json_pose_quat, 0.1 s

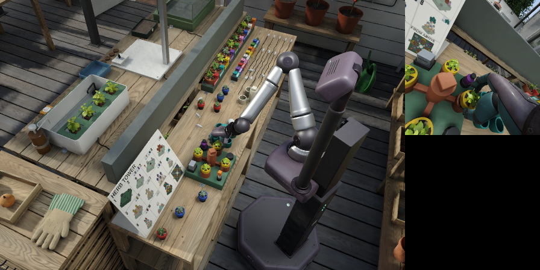R 415 211 119, -1 0 -100, 97 26 -1, 41, tips 16 18 124, 24 74 126, 7 74 125, -10 43 56, -22 42 51. Base. Camera -344 1018 1461, 48 -44 -75, -65 -76 3
{"arm": {"position": [0.415, 0.211, 0.119], "rotation": [0.002, -0.608, -0.794, 0.003], "gripper": 0.041, "thumb": [0.016, 0.018, 0.124], "index": [0.024, 0.074, 0.126], "middle": [0.007, 0.074, 0.125], "ring": [-0.010, 0.043, 0.056], "little": [-0.022, 0.042, 0.051]}, "base": [0.000, 0.000, 0.000]}

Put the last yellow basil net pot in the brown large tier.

{"arm": {"position": [0.415, 0.212, 0.106], "gripper": 0.025, "thumb": [0.017, 0.030, 0.122], "index": [0.023, 0.067, 0.125], "middle": [0.006, 0.067, 0.123], "ring": [-0.011, 0.043, 0.056]}}
